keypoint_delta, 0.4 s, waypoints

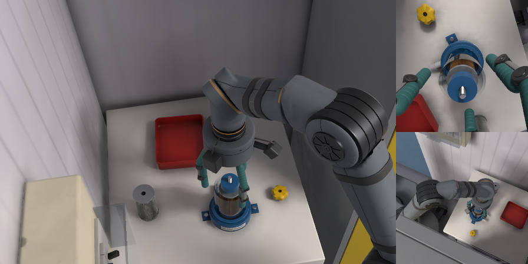R 18 958 586, 1 100 0, 44 -1 -90, 94. Camera 1089, -4 79 61, 100 5 0

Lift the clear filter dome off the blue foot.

R501518499499499497496500505
